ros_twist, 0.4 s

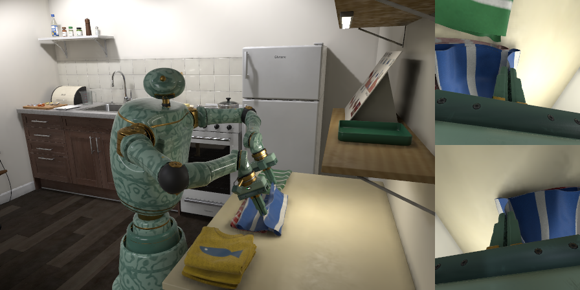R 579 -148 843, 45 0 -89, -89 0 -45, 2. L 562 138 845, 46 0 -89, 89 -2 46, 2. Base. Camera 794 -1177 1392, -34 90 -27, 94 35 -2

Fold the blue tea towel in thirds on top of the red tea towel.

right_twist: {linear: {x: -0.071, y: -0.002, z: -0.062}, angular: {x: 0.00, y: -0.34, z: 0.00}}
right_gripper: {position: 0.000}
left_twist: {linear: {x: -0.069, y: -0.001, z: -0.065}, angular: {x: 0.00, y: -0.35, z: 0.00}}
left_gripper: {position: 0.000}
cmd_vel: {linear: {x: 0.000, y: 0.000}, angular: {z: 0.000}}
